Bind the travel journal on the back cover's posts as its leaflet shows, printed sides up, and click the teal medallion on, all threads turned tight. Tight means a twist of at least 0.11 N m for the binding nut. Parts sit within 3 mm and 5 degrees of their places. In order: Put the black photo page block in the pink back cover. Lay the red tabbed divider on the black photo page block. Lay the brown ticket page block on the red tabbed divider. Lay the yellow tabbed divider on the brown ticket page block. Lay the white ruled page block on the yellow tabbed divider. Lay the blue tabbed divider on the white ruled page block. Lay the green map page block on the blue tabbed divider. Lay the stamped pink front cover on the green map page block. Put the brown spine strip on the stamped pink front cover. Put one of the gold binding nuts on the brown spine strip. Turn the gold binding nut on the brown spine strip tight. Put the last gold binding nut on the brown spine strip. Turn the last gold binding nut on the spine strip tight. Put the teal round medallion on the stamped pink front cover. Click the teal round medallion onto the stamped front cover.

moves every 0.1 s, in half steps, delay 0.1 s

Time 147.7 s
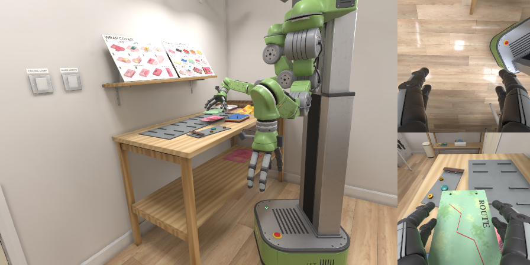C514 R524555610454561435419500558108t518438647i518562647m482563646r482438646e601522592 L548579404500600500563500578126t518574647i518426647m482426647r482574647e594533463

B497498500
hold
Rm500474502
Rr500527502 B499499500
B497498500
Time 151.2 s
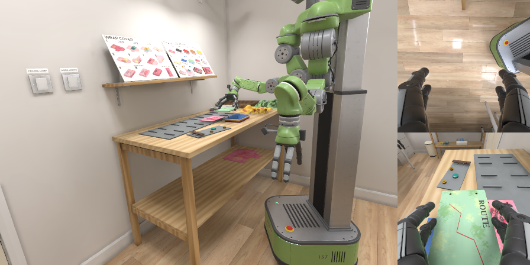C514 R545554621454561435419500558108t518438647i518562647m482563647r482437647e622522603 L570579415500600500563500578126t518574647i518426647m482426647r482574647e616533474

B492495500
B493496500
B494497500
Rm500468501 B495497500
Rr500532501 B496498500
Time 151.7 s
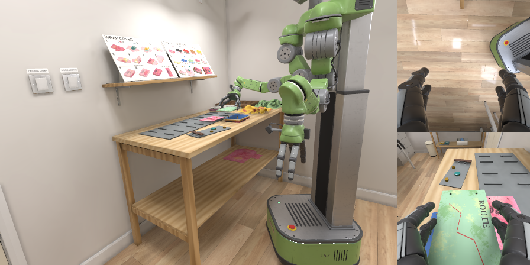C514 R549554623454561435419500558108t518438647i518562647m482563647r482437647e627522605 L574579417500600500563500578126t518574647i518426647m482426647r482574647e620533476

B498498500
hold
B499499500
B497499500
B495497500
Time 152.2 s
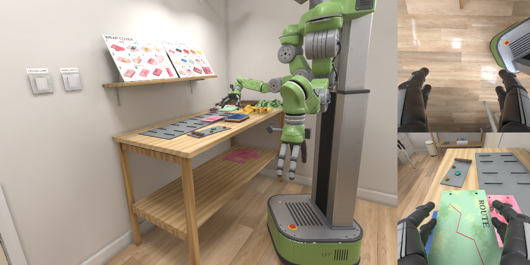C514 R550555624454561435419500558108t518438647i518562647m482562647r482438647e628522606 L575579418500600500562500578126t518574647i518426647m482426647r482574647e621533477

B494496500
Rm500467501r500533501 B493496500
B492495500
B492495500
B492495500
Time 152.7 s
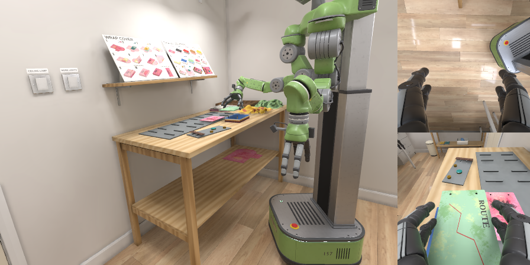C514 R554554626454561435419500558108t518438647i518562647m482562647r482438647e631522607 L579579420500600500562500578126t518574647i518426647m482426647r482574647e625533479

B494496500
B495497500
Rm500467500
B499499500
Rm500466500r500534501
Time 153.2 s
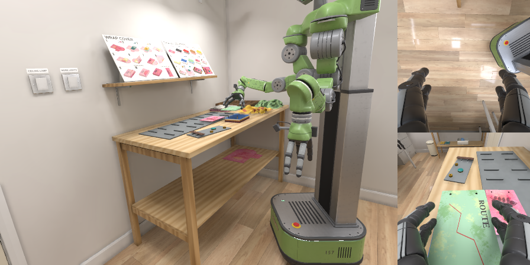C514 R557554628454560435419500558108t518438647i518562647m482562646r482437647e635522609 L582579421500600500562500578126t518574647i518426647m482426647r482574647e628533480

hold
Rr500534500
hold
hold
R502502501
R502508501r500535500e500510500
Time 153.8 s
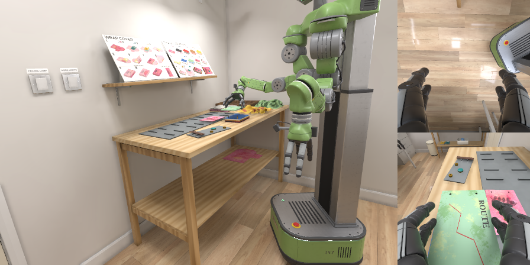C514 R557554628454561435419500558108t518438647i518562647m482562646r482437646e635522609 L581579421500600500562500578126t518574647i518426647m482426647r482574647e628533480

R508518502
R515526505
R531526510
R544520514
R543512516
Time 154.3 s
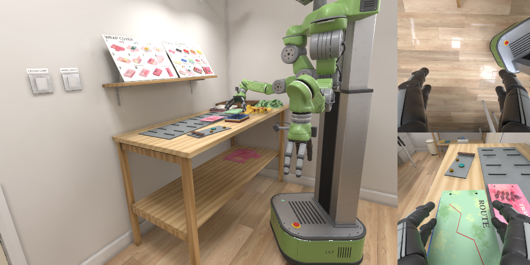C514 R561560629454560435419500558108t518438647i518562647m482562646r482438646e636525609 L581579421500600500563500578126t518574647i518426647m482426647r482574647e628534480

R536506513m500465500
R525502508r500536500
R515500505500500500500
hold
hold
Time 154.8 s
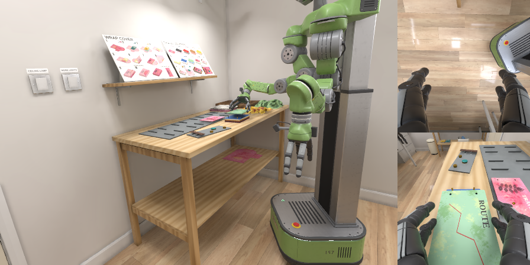C514 R568562632454560435419500558108t518438647i518562647m482562646r482438646e639524607 L581579421500600500562500578126t518574647i518426647m482426647r482574647e628534480

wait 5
Rr500537500
Rm500464500
hold
R502500501
hold
hold
hold
R499498496
R496500492
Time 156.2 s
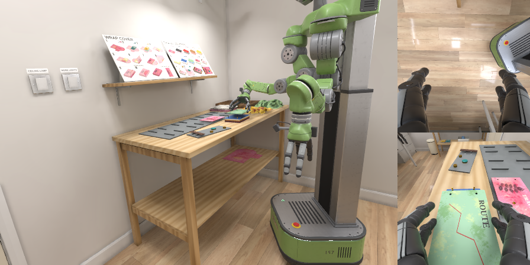C514 R568562632454560435419500558108t518438647i518562647m482562646r482438646e638525608 L581579421500600500562500578126t518574647i518426647m482426647r482574647e628534480

R493500487
R491500482
R490500480
R490500480m500463500
R491500482
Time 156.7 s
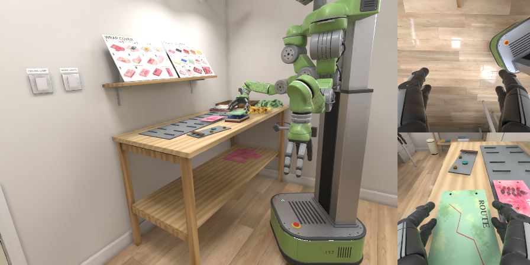C514 R565562627454561435419500558108t518438647i518562647m482562646r482438646e639526606 L581579421500600500562500578126t518574647i518426647m482426647r482574647e628534480

R493500487
R494500492r500538500
R497502495
hold
R502500501
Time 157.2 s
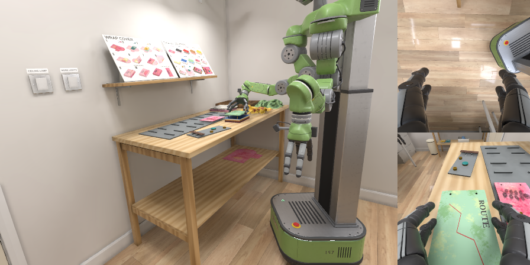C514 R563563625454561435419500558108t518438647i518562647m482562646r482438646e639526604 L581579421500600500562500578126t518574647i518426647m482426647r482574647e628534480

R502502501
R502504501
R502506501
R502508501
R503514499m500462500
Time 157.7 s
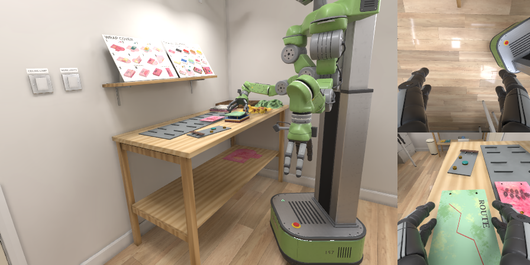C514 R563564625454560435419500558108t518438647i518562647m482562646r482438646e639527604 L581579421500600500562500578126t518574647i518426647m482426647r482574647e628534480

R503516499
R502516501
R502512501
R502508501
hold
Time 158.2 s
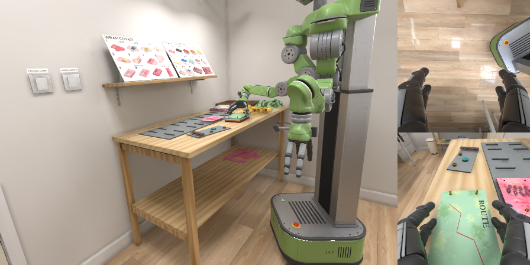C514 R563568624454560435419500558108t518438647i518562647m482562646r482438646e639529604 L581579421500600500562500578126t518574647i518426647m482426647r482574647e628534480

hold
Rt500497500i500503500m500465501r500536501
Rt500492500i500508500m500470505r500530505
Rm500472505r500529505
Rm500473505r500528505
Rm500474504r500526504
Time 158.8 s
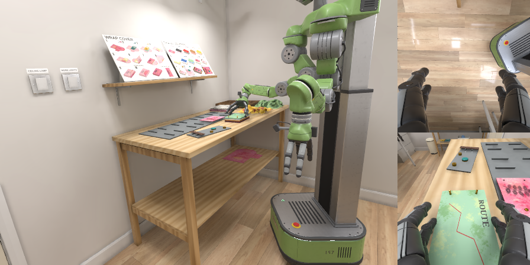C514 R563568625454561435419500558123t518430647i518569647m482563648r482437648e639529604 L581579421500600500562500578126t518574647i518426647m482426647r482574647e628534480

Rm500476504r500525504
Rm500477504r500523504
R501502498m500479503r500522503
Rm500480503r500520503
Rm500482503r500519503
Rm500483502r500517502
Rm500485502r500516502
Rm500486502r500514502
Rm500488502r500513502
Rm500489502r500512502
Rm500490501r500510501
Rm500492501r500509501
Rm500493501r500507501
Rm500494501r500506501
Rm500495501r500505501
Rm500497501r500504501
Rm500498501r500503501
Rm500499500r500501500
Rm500499500r500500501
Rm500500499r500499500
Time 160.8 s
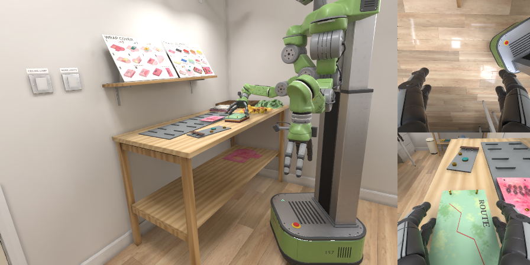C514 R563568625454561435419500558124t518430647i518570647m482565648r482435648e639529604 L581579421500600500562500578126t518574647i518426647m482426647r482574647e628534480

Rm500501500r500498500
Rm500502500r500497499
Rm500504500r500496499
Rm500504499r500496499
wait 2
R502496501
R502490501
R500482500
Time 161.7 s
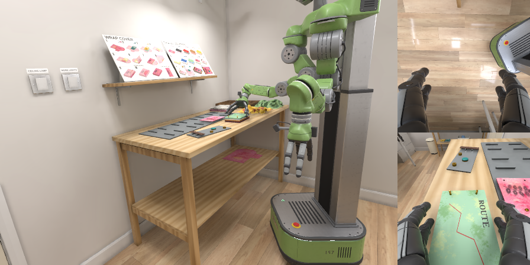C514 R563568625454560435419500558124t518430647i518570647m482570647r482430647e639529604 L581579421500600500562500578126t518574647i518426647m482426647r482574647e628534480

R496474501
R484470503505500497500
R474472504511502493500
R463482505517502486500
R454490506525502481500
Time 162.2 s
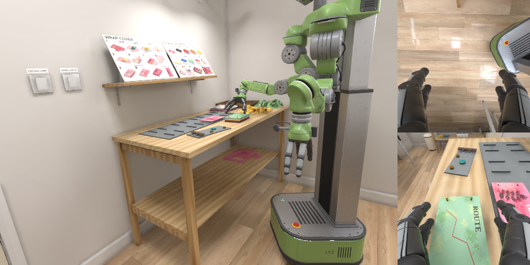C514 R559562625456566439419500559124t518430647i518570647m482570647r482430647e638526605 L581579421500600500562500578126t518574647i518426647m482426647r482574647e628534480

R443496507527502479500
R437496507529502480500
R436498509530502478500
R436496509532502479500
R434496509532502479500
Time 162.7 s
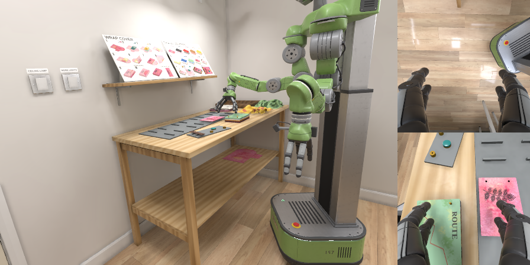C514 R543562628471586459420502560124t518430647i518570647m482570647r482430647e625523610 L581579421500600500562500578126t518574647i518426647m482426647r482574647e628534480

R434498509531502480500
R435498507529504480500
R437498507529504480500
R441498507529502482500
R448498507526502483500
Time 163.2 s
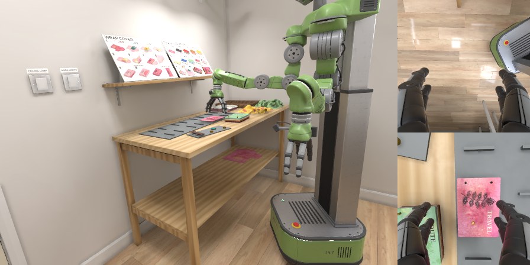C514 R526562631489598484421501561124t518430647i518570647m482570647r482430647e604515612 L581579421500600500562500578126t518574647i518426647m482426647r482574647e628534480

R458498506521502486500
R469498505516500490500
R482500503512500495500
R491500501507500498500
hold
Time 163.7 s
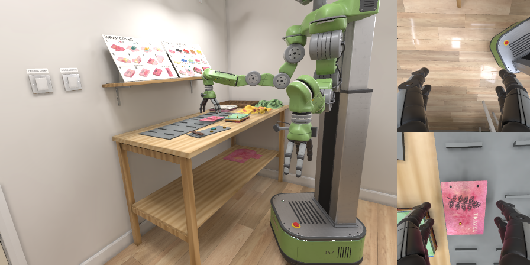C514 R516562632500600499422500562124t518430647i518570647m482570647r482430647e590509611 L581579421500600500562500578126t518574647i518426647m482426647r482574647e628534480

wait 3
R502498501
hold
hold
R502504501
R502512501
R502522501
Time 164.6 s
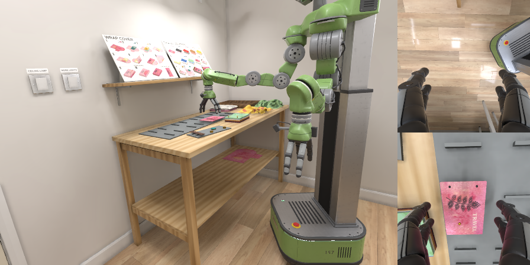C514 R516562632500600500422500562124t518430647i518570647m482570647r482430647e590509611 L581579421500600500562500578126t518574647i518426647m482426647r482574647e628534480

R502530501
R502536501
R502536501
R502534501
R502530501
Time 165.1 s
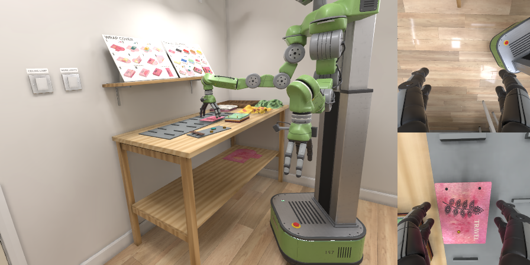C514 R516570632500600500422500562124t518430647i518570647m482570647r482430647e590513611 L581579421500600500562500578126t518574647i518426647m482426647r482574647e628534480

R502524501
R502518501
hold
hold
hold
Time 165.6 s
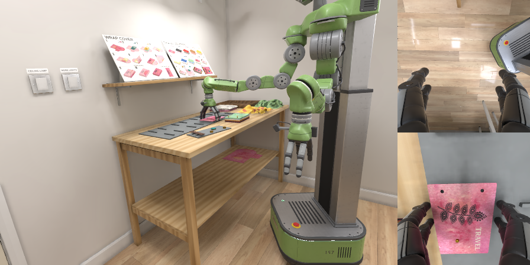C514 R516576632500600500422500562124t518430647i518570647m482570647r482430647e590516611 L581579421500600500562500578126t518574647i518426647m482426647r482574647e628534480

R502500501t500504500i500497500m500497500r500501499
R502496501t500506500i500495500m500495500r500504499
Ri500495500m500495500
Rt500503500i500495500m500495500r500505500
Rt500502500i500496500m500496500r500504500
Rt500502500i500499500
Rt500501501i500495501m500495501r500505501
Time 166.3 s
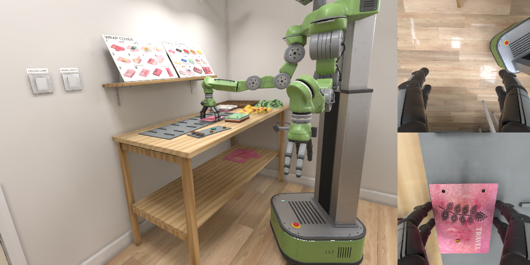C514 R516575632500600500422500562113t518436646i518565646m482564646r482435646e590516611 L581579421500600500562500578126t518574647i518426647m482426647r482574647e628534480

Rt500505502i500489503m500489503r500511503
R503496499t500508502i500483503m500484503r500516503
R503492499
R502482501i500486502m500486502r500516502
R502472501
R502464501
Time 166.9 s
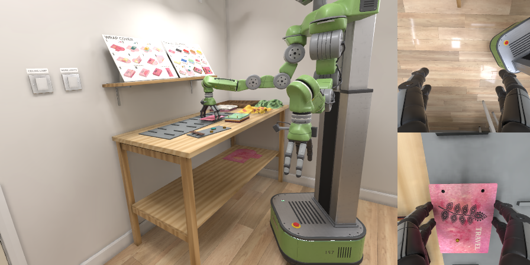C514 R516573632500600500422500562110t518436647i518563647m482562647r482436647e590515611 L581579421500600500562500578126t518574647i518426647m482426647r482574647e628534480

R502460501
R502462501
R504470501
R502478501
R502486501
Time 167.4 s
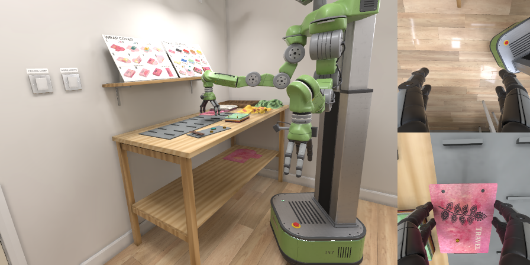C514 R516564632500600500422500562110t518436647i518563647m482562647r482436647e590510611 L581579421500600500562500578126t518574647i518426647m482426647r482574647e628534480

hold
hold
hold
R506498500
R513498498
R526498496
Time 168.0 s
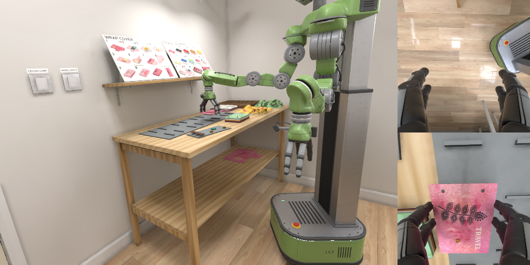C514 R517563632500600500422500562110t518436647i518563647m482562647r482436647e590509611 L581579421500600500562500578126t518574647i518426647m482426647r482574647e628534480

R542498494500498500500
R559496493
R572496491500498500500
R585496489501496498500
R592496487499496497500
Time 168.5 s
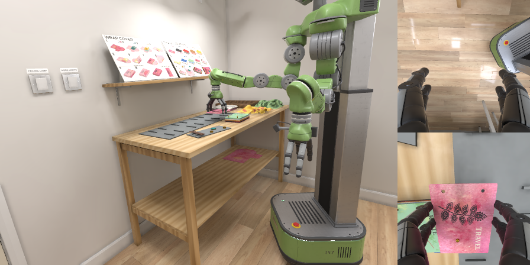C514 R531562630499600500421499561110t518436647i518563647m482562647r482436647e602513608 L581579421500600500562500578126t518574647i518426647m482426647r482574647e628534480

R597498486499496497500
R597500486499496497500
R590506488
R578512491
R561514492
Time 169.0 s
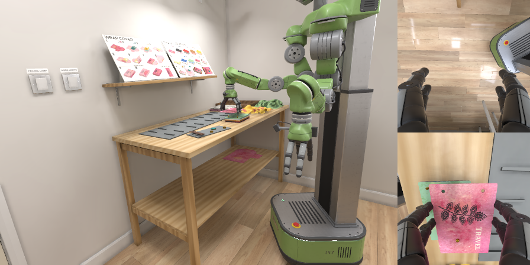C514 R555563627499600500419499558110t518436647i518563647m482562647r482436647e624520602 L581579421500600500562500578126t518574647i518426647m482426647r482574647e628534480

R546512494
R530510497
R519506500
hold
R504500499
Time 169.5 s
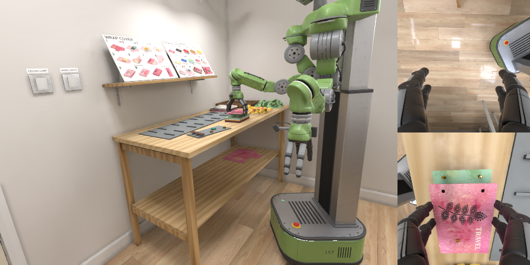C514 R564565626500600500419500558110t518436647i518563647m482562647r482436647e633525599 L581579421500600500562500578126t518574647i518426647m482426647r482574647e628534480

hold
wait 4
R497500495
R493500489
R490502484500498500500
R488502484
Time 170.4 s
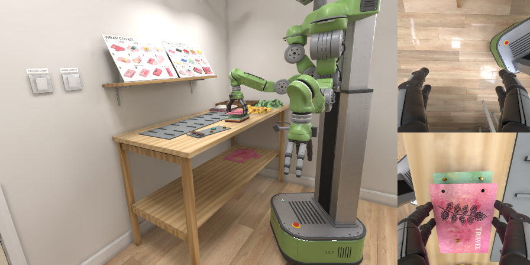C514 R563565624500600500419500558110t518436647i518563647m482562647r482436647e632525599 L581579421500600500562500578126t518574647i518426647m482426647r482574647e628534480

R492502485
R495500490m500487502r500517503
R497502495
R499504497
R500504500
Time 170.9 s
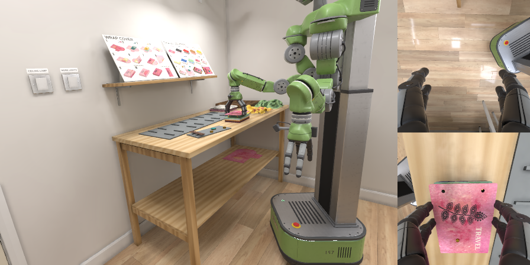C514 R561566621500600500418500558110t518436647i518563647m482562647r482436647e631525599 L581579421500600500562500578126t518574647i518426647m482426647r482574647e628534480

R502504501
R502506501
R502508501
R502510501
R504510501
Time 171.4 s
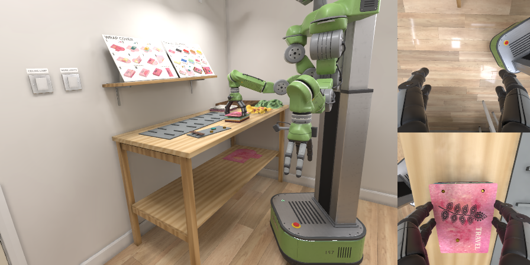C514 R560568621500600500418500558110t518436647i518563647m482562647r482436647e631526599 L581579421500600500562500578126t518574647i518426647m482426647r482574647e628534480

R504506501
R502502501
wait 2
Rt500506501i500490502m500490502r500513502
Rt500502501i500497501m500497501r500504501
Rt500499500i500501500m500501500r500499500
Rt500499500i500501500m500501500
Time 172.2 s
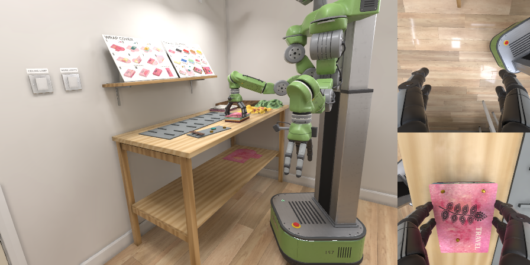C514 R560570621500600500418500558112t518436647i518564647m482563647r482436647e631527599 L581579421500600500562500578126t518574647i518426647m482426647r482574647e628534480

Rt500498500i500501500m500502500r500498500
Rt500497500i500502500m500502500r500498500
Rt500496500i500504500m500504500r500496500
hold
Rm500503500
Ri500501500
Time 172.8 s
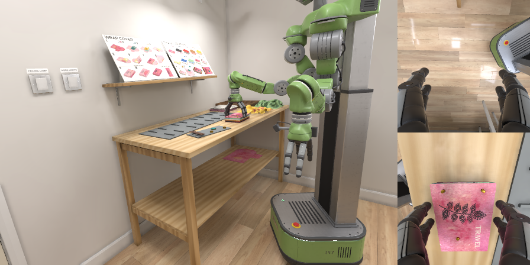C514 R560570621500600500418500558123t518430647i518569647m482570647r482430647e631527599 L581579421500600500562500578126t518574647i518426647m482426647r482574647e628534480

hold
Ri500501500
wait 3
R502494501 L502492501
R502482501e500484500 L502482501e500484500
R502470501e500472500 L502472501e500470500
R502462501e500462500 L502460501e500462500
R502454501e500456500 L502452501e498458499
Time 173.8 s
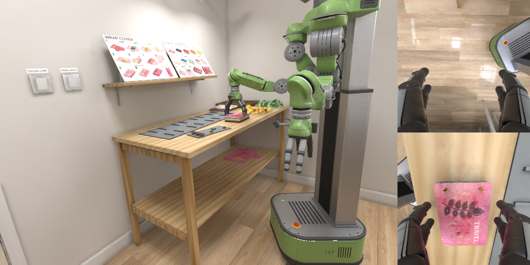C514 R560565621500600500418500558124t518430647i518570647m482570647r482430647e631523599 L581574421500600500563500578126t518574647i518426647m482426647r482574647e628530480

R502450501e500452500 L500448500e499454497
R502452501e500454500 L502450501e498452499
R502454501e500454500 L502452501e500454500
R502454501e500454500 L502454501e500454500
R502452501e500454500 L502452501e500454500
